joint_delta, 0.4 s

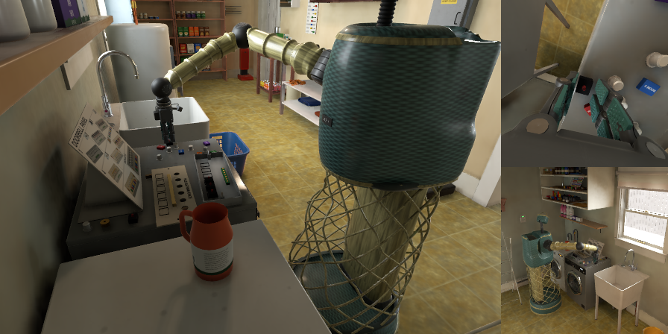R joints 119 65 40 98 99 66 19, 706 -525 39, 0 -1 -100, -12 99 -1, 33. Torso joints 668. Base. Camera 718 813 573, -26 -84 -47, -96 29 1

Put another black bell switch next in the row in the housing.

R489497498497497488501500 B500500500
